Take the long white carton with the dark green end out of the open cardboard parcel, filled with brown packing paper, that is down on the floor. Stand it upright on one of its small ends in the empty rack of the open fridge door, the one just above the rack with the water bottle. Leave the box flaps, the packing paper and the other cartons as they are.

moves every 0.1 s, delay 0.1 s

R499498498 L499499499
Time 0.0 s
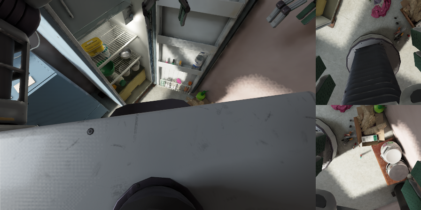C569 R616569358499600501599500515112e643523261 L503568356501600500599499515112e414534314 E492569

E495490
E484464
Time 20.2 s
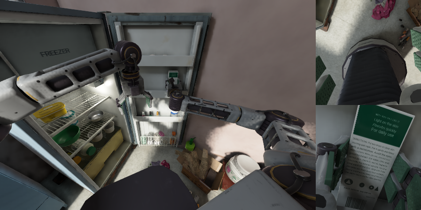C536 R521578417502500600600500498059e613580321 L472578348500600500592500540112e397544284 E477536

hold
hold
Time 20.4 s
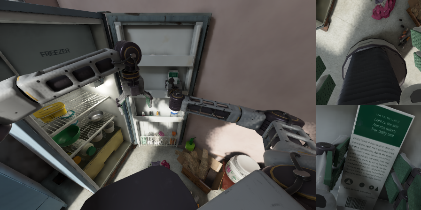C536 R521578417502500600600500498069e613580321 L472578348500600500592500540112e397544284 E477536

R499498498
R499498489
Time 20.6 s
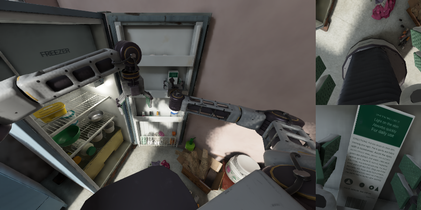C536 R521578417502500600600500498084e613580321 L472578348500600500592500540112e397544284 E477536

R499498477
R499498464
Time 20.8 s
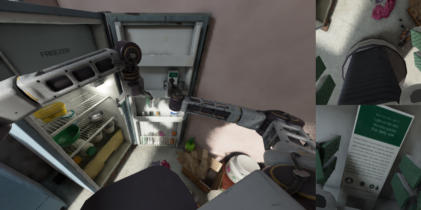C536 R521578415502500600600500498084e614580320 L472578348500600500592500540112e397544284 E477536

R498498454
R499497453
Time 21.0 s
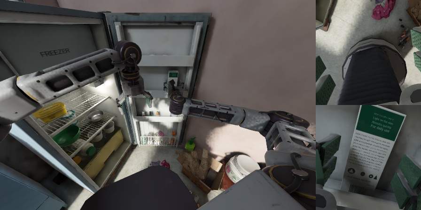C536 R521578408501500600600500499084e616580318 L472578348500600500592500540112e397544284 E477536

R499498457
R499499467
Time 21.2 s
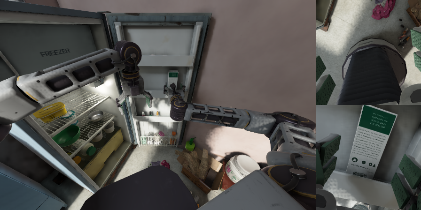C536 R521578398501500600600500499084e618579316 L471578348501600500592500540112e397544284 E477536

R498499477
R499498488
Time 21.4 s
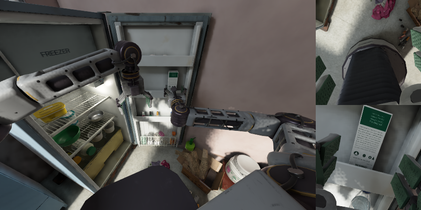C536 R521578390501500600600500499084e619579315 L471578348501600500592500540112e397544284 E477536

hold
hold
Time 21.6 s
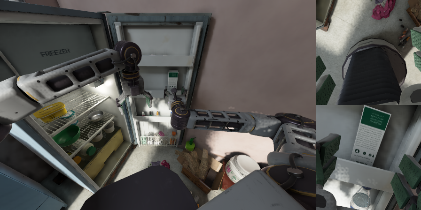C536 R521578387501500600600500499084e619579315 L471578348500600500592500540112e397544284 E477536

hold
hold
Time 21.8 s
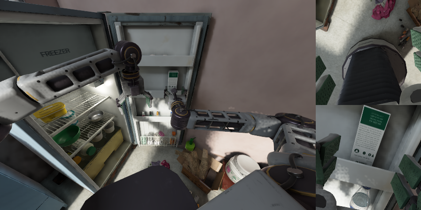C536 R521578387502500600600500498084e619579315 L471578348500600500592500540112e397544284 E477536

hold
hold
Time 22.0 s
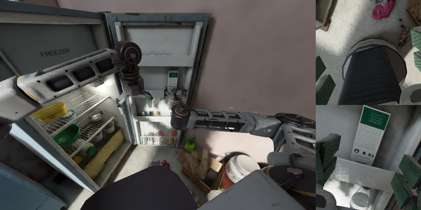C536 R521578387502500600600500498084e619579315 L472578348500600500592500540112e397544284 E477536

hold
hold
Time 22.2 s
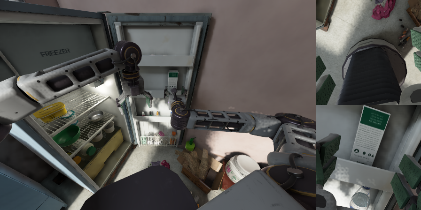C536 R521578387502500600600500498084e619579315 L472578348500600500592500540112e397544284 E477536

hold
hold
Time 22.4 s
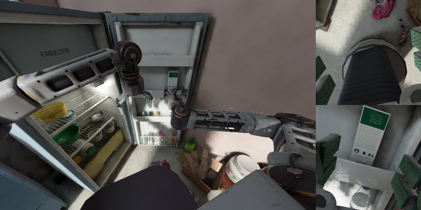C536 R521578387502500600600500498084e619579315 L472578348500600500592500540112e397544284 E477536

done
